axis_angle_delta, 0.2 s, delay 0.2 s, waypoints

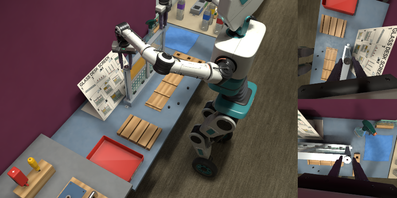R 565 -144 1058, 0 0 -100, -9 -100 0, 39. L 567 317 1056, 0 0 -100, 93 37 0, 39. Base. Camera -97 1227 2108, 32 -56 -77, -87 -49 -1

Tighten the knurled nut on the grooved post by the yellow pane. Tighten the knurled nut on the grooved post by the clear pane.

right position: 0.0 0.1 0.1; rotation: -0.10 -0.08 -0.99 0.3; gripper: 0.0
left position: 0.0 0.0 0.0; rotation: -0.05 -0.06 -1.00 0.2; gripper: 0.0
base: 0.1 0.0 0.0
